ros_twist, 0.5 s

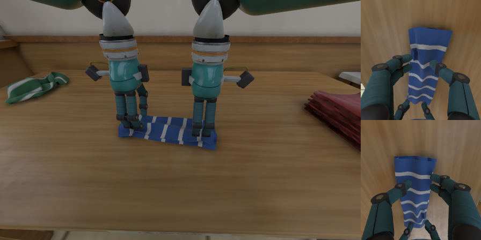R 420 -48 852, -1 0 -100, -100 7 1, 38, tips 0 -28 145, 12 27 147, -12 26 147. L 445 107 852, 0 -1 -100, 100 -10 0, 36, tips 0 27 146, 12 -26 147, -12 -26 147. Base. Head 0 40. Camera 193 0 1055, 77 0 -64, 0 -100 0

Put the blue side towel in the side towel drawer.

right_twist: {linear: {x: -0.028, y: -0.029, z: 0.031}, angular: {x: 0.00, y: 0.00, z: 0.00}}
right_gripper: {position: 0.038}
right_thumb: {thumb_x: 0.000, thumb_y: 0.000, thumb_z: 0.000}
right_index: {index_x: 0.000, index_y: 0.000, index_z: 0.000}
right_middle: {middle_x: 0.000, middle_y: 0.000, middle_z: 0.000}
left_twist: {linear: {x: -0.031, y: 0.056, z: 0.030}, angular: {x: 0.00, y: 0.00, z: 0.00}}
left_gripper: {position: 0.036}
left_thumb: {thumb_x: 0.000, thumb_y: 0.000, thumb_z: 0.000}
left_index: {index_x: 0.000, index_y: 0.000, index_z: 0.000}
left_middle: {middle_x: 0.000, middle_y: 0.000, middle_z: 0.000}
cmd_vel: {linear: {x: 0.000, y: 0.000}, angular: {z: 0.000}}
head: {pan: 0.00, tilt: 0.00}
